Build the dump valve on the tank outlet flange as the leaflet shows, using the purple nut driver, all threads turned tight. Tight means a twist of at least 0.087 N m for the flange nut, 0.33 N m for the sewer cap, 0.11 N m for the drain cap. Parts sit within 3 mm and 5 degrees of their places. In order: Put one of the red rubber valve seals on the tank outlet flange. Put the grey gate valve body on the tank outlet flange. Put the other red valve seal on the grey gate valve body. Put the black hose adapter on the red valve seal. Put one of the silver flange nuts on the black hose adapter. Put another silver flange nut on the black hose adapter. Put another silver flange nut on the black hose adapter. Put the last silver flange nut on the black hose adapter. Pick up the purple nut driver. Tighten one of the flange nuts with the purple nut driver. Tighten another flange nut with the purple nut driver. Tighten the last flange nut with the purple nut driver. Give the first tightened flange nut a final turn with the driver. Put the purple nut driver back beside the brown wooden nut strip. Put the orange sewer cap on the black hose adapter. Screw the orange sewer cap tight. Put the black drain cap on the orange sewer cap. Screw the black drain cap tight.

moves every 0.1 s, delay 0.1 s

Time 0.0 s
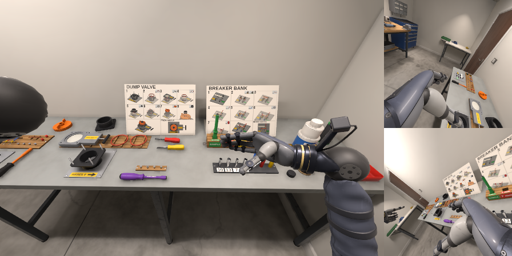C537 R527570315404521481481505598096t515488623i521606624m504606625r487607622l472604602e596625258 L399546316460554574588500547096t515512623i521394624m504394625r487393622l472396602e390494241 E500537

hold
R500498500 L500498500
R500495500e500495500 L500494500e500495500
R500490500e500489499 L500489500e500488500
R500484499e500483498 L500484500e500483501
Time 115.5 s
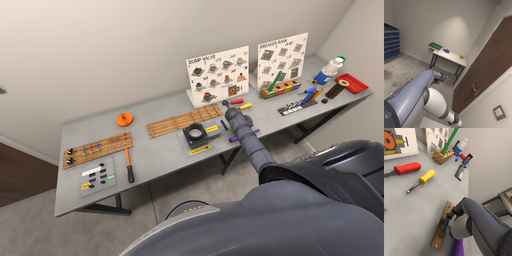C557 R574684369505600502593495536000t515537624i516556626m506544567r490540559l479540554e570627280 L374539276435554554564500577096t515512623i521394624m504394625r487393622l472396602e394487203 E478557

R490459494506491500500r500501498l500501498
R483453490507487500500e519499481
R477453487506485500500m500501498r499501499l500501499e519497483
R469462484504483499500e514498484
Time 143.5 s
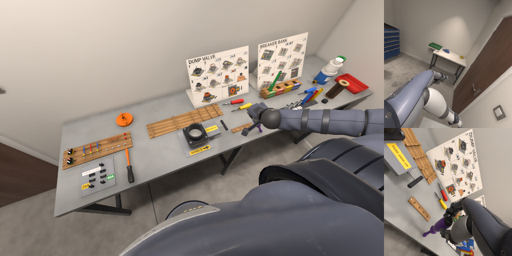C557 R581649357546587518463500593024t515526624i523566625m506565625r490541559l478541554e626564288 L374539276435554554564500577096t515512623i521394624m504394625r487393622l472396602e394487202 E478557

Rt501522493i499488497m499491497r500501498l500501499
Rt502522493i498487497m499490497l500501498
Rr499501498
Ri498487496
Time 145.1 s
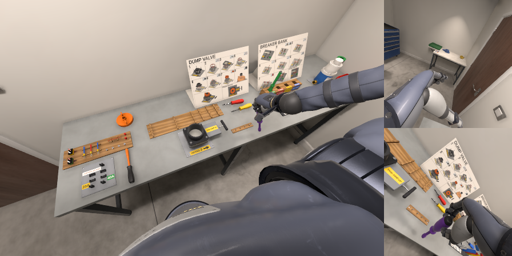C557 R582634357529595512464500593020t514529624i525565626m505563625r489543556l478542551e619527297 L374539276435554554564500577096t515512623i521394624m504394625r487393622l472396602e394487203 E478557

R500500501
hold
hold
Rt504521493i497486495
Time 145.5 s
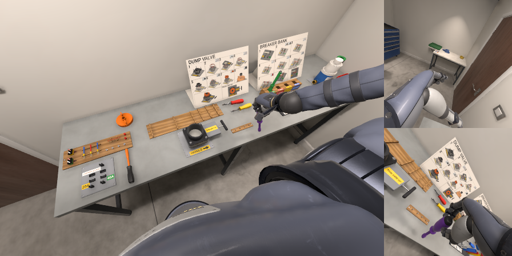C557 R582634357529595511464500593020t514529624i525565626m505563625r489543556l478542551e619527297 L374539276435554554564500577096t515512623i521394624m504394625r487393622l472396602e394487202 E478557

R499499500
hold
hold
hold
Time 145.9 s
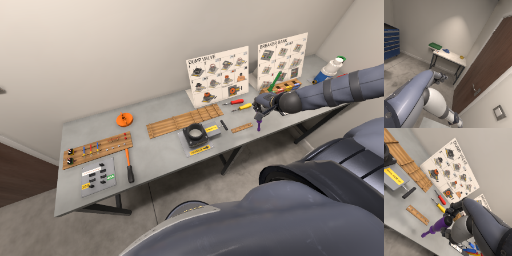C557 R581634357529595512464500593020t515529624i524565625m505563625r489543556l478542551e619527297 L374539276435554554564500577096t515512623i521394624m504394625r487393622l472396602e394487203 E478557

hold
hold
R499499500
R496498501500501501500e502503498
R493496502500503502500e503508497
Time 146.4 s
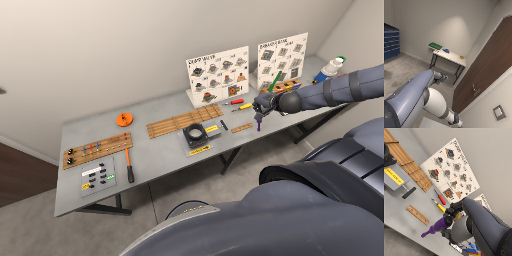C557 R581634357529595512464500593020t515529624i524565625m505563625r489543556l478542551e619527297 L374539276435554554564500577096t515512623i521394624m504394625r487393622l472396602e394487203 E478557

R488495504500505503500e507515495
R484493504500506503500e509524494
R481493503500506503500e512531492
R479492503500505503500e511536492
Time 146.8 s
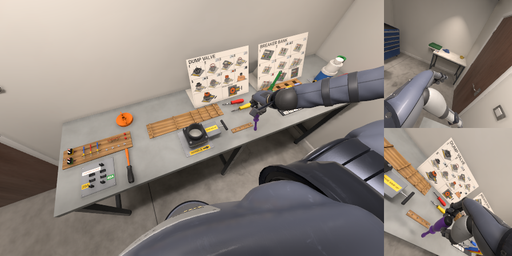C557 R577632358526596510470499595020t515529624i524565625m505563625r489543556l478542551e622533295 L374539276435554554564500577096t515512623i521394624m504394625r487393622l472396602e394487202 E478557

R476492503500505504500e508541494
R472491502500504504500
R467488501500503504500e500545501
R462486499500501505500
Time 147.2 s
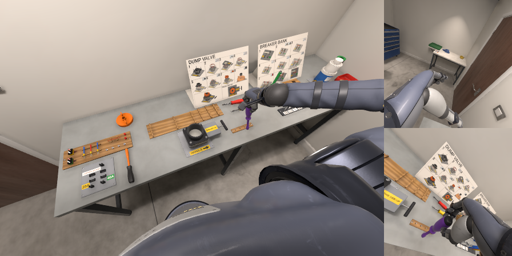C557 R566629360521597508477497597020t515529624i524565625m505563625r489543556l478542551e625550293 L374539276435554554564500577096t515512623i521394624m504394625r487393622l472396602e394487203 E478557

R455482498500499506500e488542512
R450480495500497506500e482542517
R445474492500494506500e477538522
R443469488500491506500e474531525
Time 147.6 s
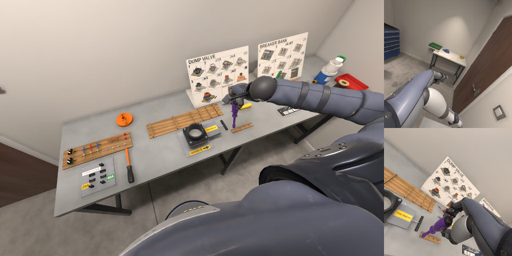C557 R547621359513599508477495597020t515529624i524565625m505563625r489543556l478542551e620568297 L374539276435554554564500577096t515512623i521394624m504394625r487393622l472396602e394487203 E478557

R443465484500488506500e471524527
R445463480499485506500e470518528
R449462477499482506500e470512527
R454461474499481506500e469506526
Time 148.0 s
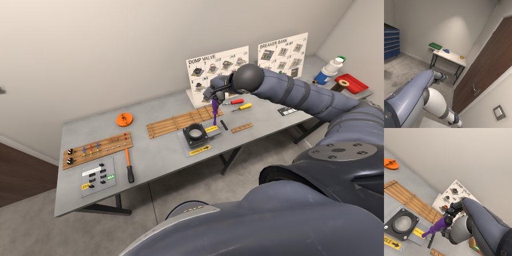C557 R526609354504600509464493593020t515529624i524565625m505563625r489543556l478542551e608580309 L374539276435554554564500577096t515512623i521394624m504394625r487393622l472396602e394487203 E478557

R460462472498481505500
R467466473498481505500
R476472477498484504500
R484479482498488503500
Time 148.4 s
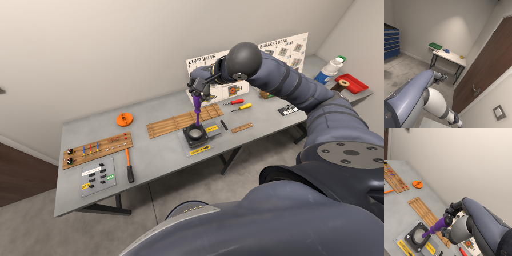C557 R505592341494600506438491578020t515529624i524565625m505563625r489543556l478542551e596581319 L374539276435554554564500577096t515512623i521394624m504394625r487393622l472396602e394487202 E478557

R490487488499492502500e489502506
R496494494499496501500
R499498498
hold
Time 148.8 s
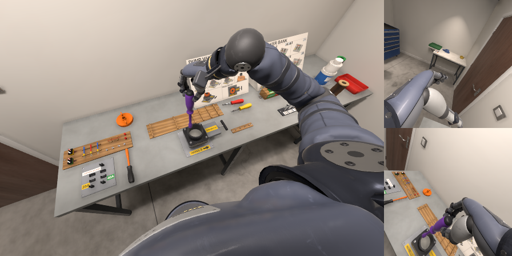C557 R500586336490599504429490569020t515529624i524565625m505563625r489543556l478542551e591581323 L374539276435554554564500577096t515512623i521394624m504394625r487393622l472396602e394487203 E478557

hold
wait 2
R501500500
hold
R501500500
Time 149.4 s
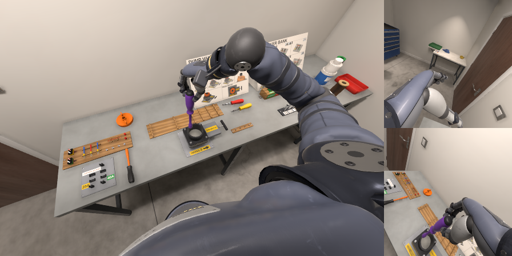C557 R500586336490599503428491569020t515529624i524565625m505563625r489543556l478542551e591581323 L374539276435554554564500577096t515512623i521394624m504394625r487393622l472396602e394487203 E478557

hold
hold
R499504499501500500500
R498509498501497499500t503525491i497483494m501491496
R498516498501479499500t503526491i497482494m501490496
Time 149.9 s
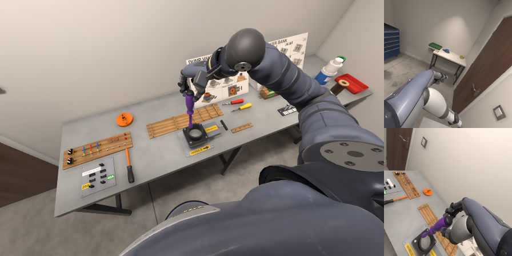C557 R500586336490599504428490569020t515529624i524565625m505563625r489543556l478542551e592582322 L374539276435554554564500577096t515512623i521394624m504394625r487393622l472396602e394487203 E478557

R500521500500460499500
R502526502500451500500t504527490
R501528503500450501500m499491496
R500531503500450501500t504526490i496483494
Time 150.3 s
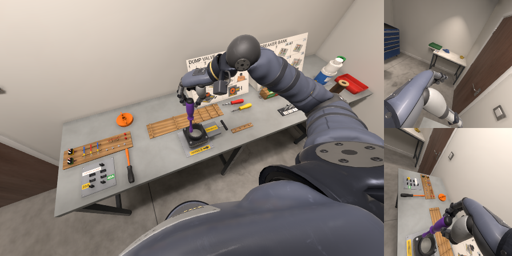C557 R499595335492600500404492528020t515528624i525565625m507563625r489543556l478542551e598583317 L374539276435554554564500577096t515512623i521394624m504394625r487393622l472396602e394487203 E478557

R499531502499449501500
R498529501499449501500
R498526501500449501500
R498522501501449500500
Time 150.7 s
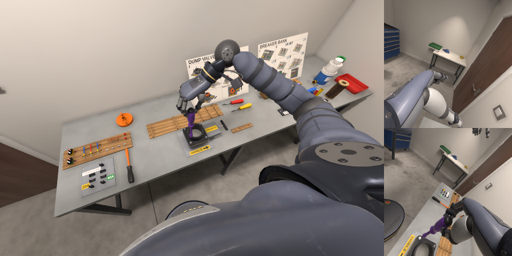C557 R500608336493599493411491456020t515529624i523565625m506563625r489543556l478542551e590588320 L374539276435554554564500577096t515512623i521394624m504394625r487393622l472396602e394487202 E478557

R498518500501448500500e455495523
R498513499500448500500e461476527
R499509500500451500500e466465526
R500504501501468500500e477473517
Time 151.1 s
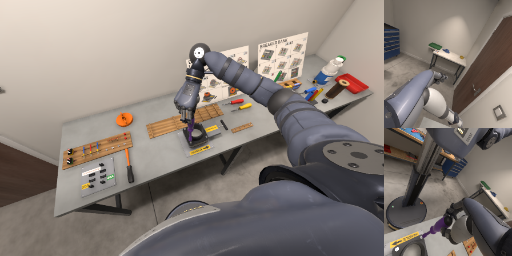C557 R499616336499599490466490407020t515529624i523565625m506563625r489543556l478542551e572585329 L374539276435554554564500577096t515512623i521394624m504394625r487393622l472396602e394487202 E478557

Re491490506
R501500500500498500500
hold
hold
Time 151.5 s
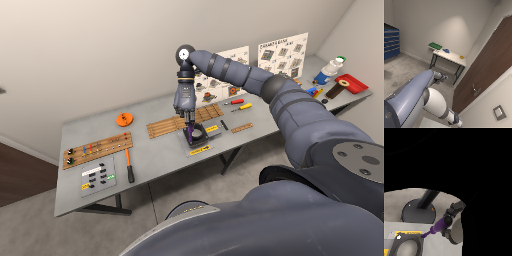C557 R499618336502600490493490401020t515529624i523565625m506563625r489543556l478542551e567579334 L374539276435554554564500577096t515512623i521394624m504394625r487393622l472396602e395487203 E478557

hold
hold
hold
R501500499501518500500e520491499
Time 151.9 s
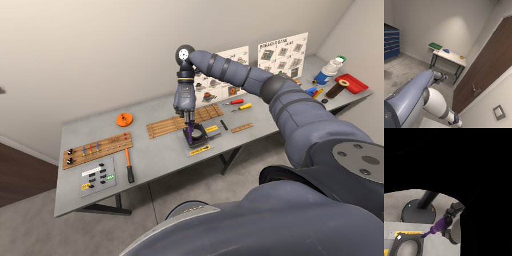C557 R499618336502599490493490401020t515529624i523565625m506563625r489543556l478542551e566579334 L374539276435554554564500577096t515512623i521394624m504394625r487393622l472396602e394487202 E478557

R502500499500536500500t503527490
R504499500500543500500
R503499500500544500500
R502499499500544501500
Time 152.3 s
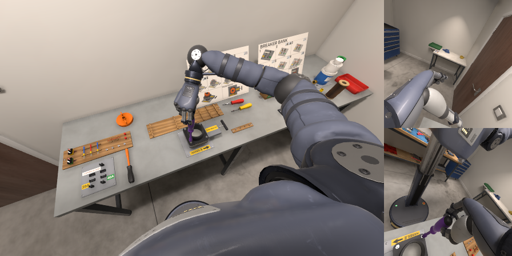C557 R499618336499600491455491411020t515529624i523565625m506563625r489543556l478542551e578577331 L374539276435554554564500577096t515512623i521394624m504394625r487393622l472396602e394487202 E478557

R500499499500541501500
R500499499500526501500
hold
hold
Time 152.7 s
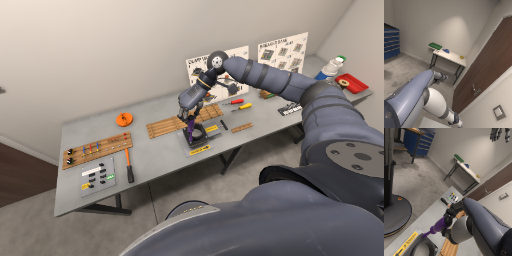C557 R499618336494600493417491445020t515529624i523565625m506563625r489543556l478542551e593577324 L374539276435554554564500577096t515512623i521394624m504394625r487393622l472396602e394487202 E478557

hold
hold
hold
hold
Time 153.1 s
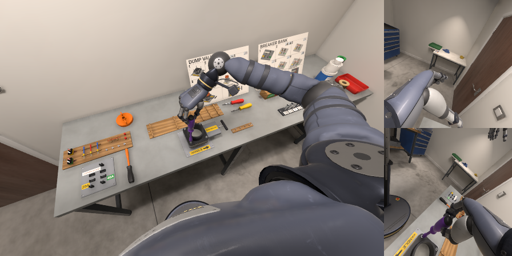C557 R500618336493600493415491448020t515529624i523565625m506563625r489543556l478542551e593577323 L374539276435554554564500577096t515512623i521394624m504394625r487393622l472396602e394487202 E478557

hold
R499502501498501499500
R497506502497501498500
R498507501
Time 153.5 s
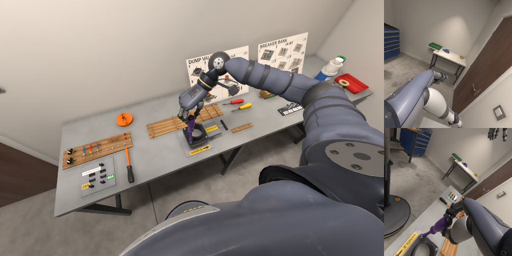C557 R499618336494599492415490449020t515529624i523565625m506563625r489543556l478542551e593577324 L374539276435554554564500577096t515512623i521394624m504394625r487393622l472396602e394487203 E478557

R499506500t502526490
R500505500
R501505500
R501506500
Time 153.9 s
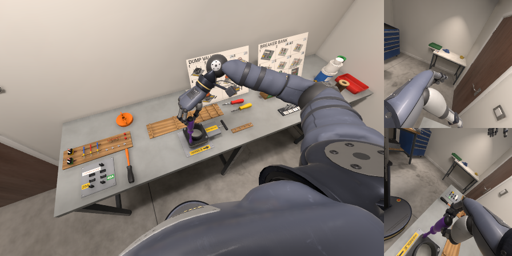C557 R499621336495599490415491449020t514529624i523565625m506563625r489543556l478542551e592578324 L374539276435554554564500577096t515512623i521394624m504394625r487393622l472396602e394487202 E478557

R500506500
hold
hold
hold
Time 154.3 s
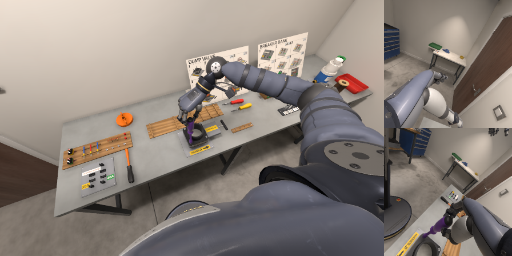C557 R499622337495599490415490449020t514529624i523565625m506563625r489543556l478542551e592579324 L374539276435554554564500577096t515512623i521394624m504394625r487393622l472396602e394487203 E478557

R502503500500522499500
R503504500500543499500
R504504498500547500500
R503504497500543500500
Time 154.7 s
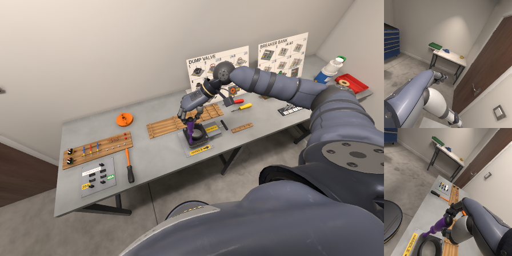C557 R499622337493599493401492485020t513529624i523565625m506563625r489543556l478542551e599577319 L374539276435554554564500577096t515512623i521394624m504394625r487393622l472396602e394487203 E478557

R502504498500540500500
R501504499500539500500
R500504499500539500500t505526491
R501504499500542500500
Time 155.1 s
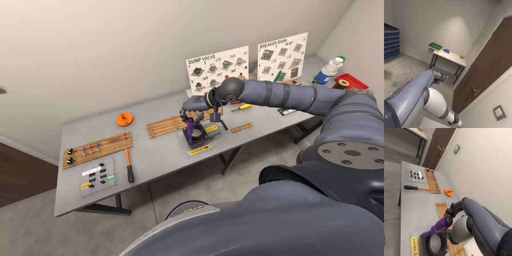C557 R500622336490599499410491542020t513529624i523565625m506563625r489543556l478542551e606575314 L374539276435554554564500577096t515512623i521394624m504394625r487393622l472396602e394487203 E478557

R501504498500547500500
R501504498500552500500
R500504499500555500500
R499503499500548499500
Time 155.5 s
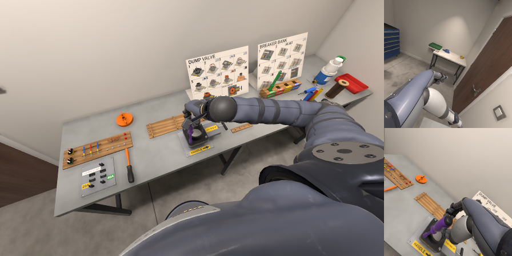C557 R500622336490599506457491590020t514529624i523565625m506563625r489543556l478542551e598587314 L374539276435554554564500577096t515512623i521394624m504394625r487393622l472396602e394487203 E478557

R499503499500531499500
R500503499500516499500
R501503499500509499500
R502503499500508499500
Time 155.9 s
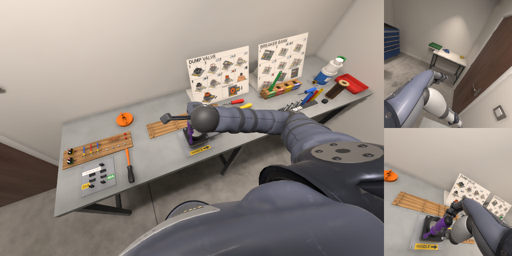C557 R500622335493599509496491599020t514529624i523565625m506563625r489543556l478542551e583600316 L374539276435554554564500577096t515512623i521394624m504394625r487393622l472396602e395487203 E478557

R501503500500508499500
R499503500499507499500
R496503500499507500500e490497506
R492502498500506501500e491469527
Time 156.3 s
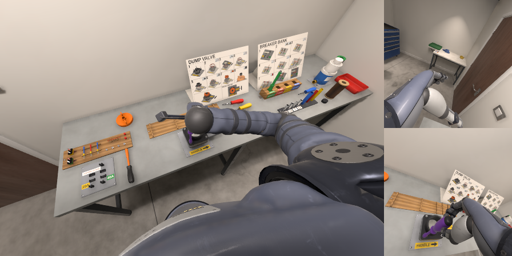C557 R500622335495599510507491599020t514529624i523565625m506563625r489543556l478542551e577602316 L374539276435554554564500577096t515512623i521394624m504394625r487393622l472396602e394487203 E478557

R499503499500507500500e494441542
R507503503499509499500e494445534
R507503503499510499500e493468519
R502503500499508499500e489481512
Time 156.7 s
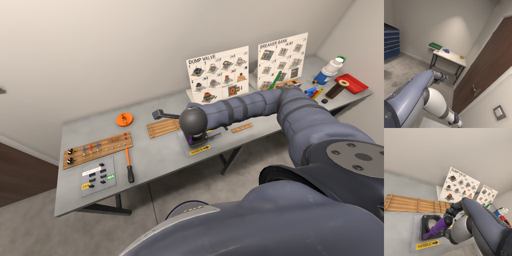C557 R500623335496599511518490598020t514529624i523565625m506563624r489543556l478542551e574585329 L374539276435554554564500577096t515512623i521394624m504394625r487393622l472396602e394487203 E478557

R500503499499507499500e487479512
R500504500499510500500e484472514
R499504500499519500500e469457519
R499504500499529499500e456449519
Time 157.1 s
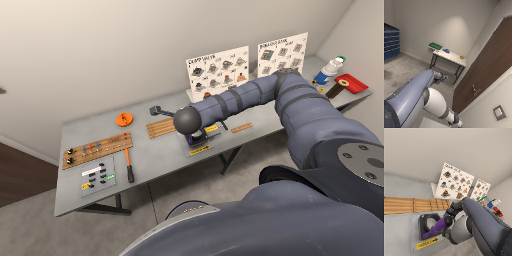C557 R500623335497599511532491594020t514529624i523565625m506563624r489543556l478542551e569575335 L374539276435554554564500577096t515512623i521394624m504394625r487393622l472396602e394487203 E478557

R500503500499536499500e453456512
R499503500499543499500e457468506
R499503501499540499500e467480502
R500503501499523499500
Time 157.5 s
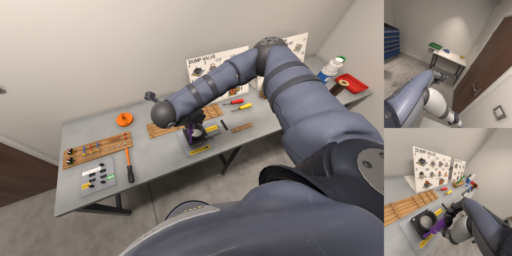C557 R500622335502599511571491570020t514529624i523565625m506563624r489543556l478542551e551557341 L374539276435554554564500577096t515512623i521394624m504394625r487393622l472396602e394487203 E478557

hold
hold
hold
R501500499e499496500
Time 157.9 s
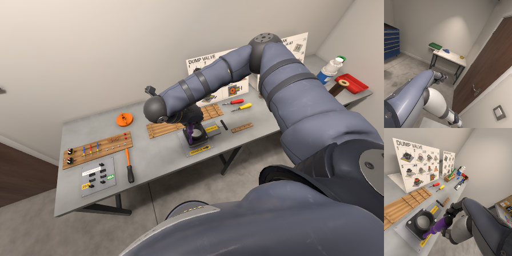C557 R499623335505599510583491554020t514529624i523565625m506563624r489543556l478542551e546555341 L374539276435554554564500577096t515512623i521394624m504394625r487393622l472396602e394487203 E478557

R500498499499495501500e502486501
R501498500500476501500e503465500
R502497501500456500500e514460499
R504497500500446500500
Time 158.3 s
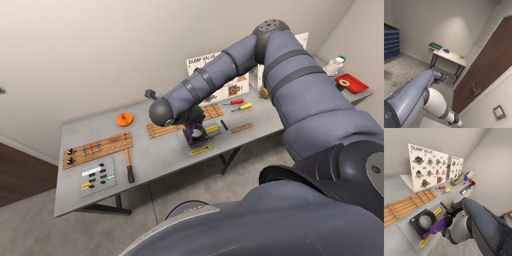C557 R500622335502599510568491573020t514529624i523565625m506563625r489543556l478542551e548548340 L374539276435554554564500577096t515512623i521394624m504394625r487393622l472396602e395487202 E478557

R504498500500444500500
R503499501500444500500e563494492
R501499502499444500500e580510484
R501499502500445501500
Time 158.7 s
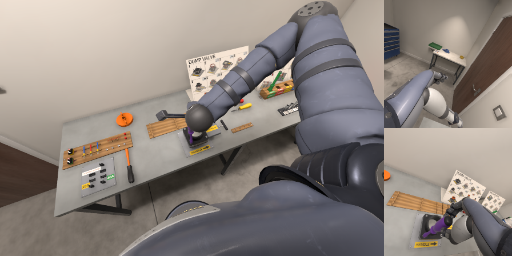C557 R500622336495600508504492600020t514529624i523565625m506563625r489543556l478542551e565539339 L374539276435554554564500577096t515512623i521394624m504394625r487393622l472396602e394487203 E478557

R501498503501447501500
R500498502500448501500
R499499501500449501500e525475481
R498498502500460501500
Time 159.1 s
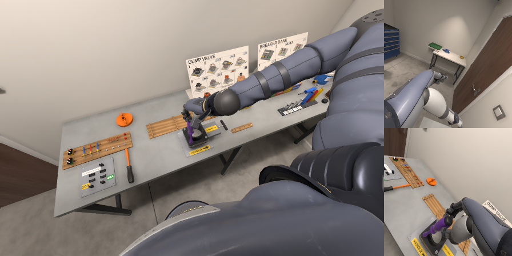C557 R500622335492600502432493573020t514529624i523565625m506563625r489543556l478542551e592539328 L374539276435554554564500577096t515512623i521394624m504394625r487393622l472396602e394487202 E478557

R498497503500476501500e495477497
R499498503499486501500t505527490i498482494m500492497e498490498
R500500502499488500500e498496500
R501499501500488500500e499497500
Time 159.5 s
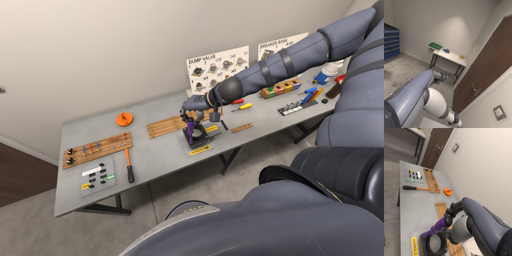C557 R500621336491600498407492535020t515529624i523565625m506563625r489543556l478542551e593530325 L374539276435554554564500577096t515512623i521394624m504394625r487393622l472396602e395487202 E478557

R501500500500488500500e498498501
R500500500500488500500e498499501
R499500501500488500500e499501501
R499499501500488500500
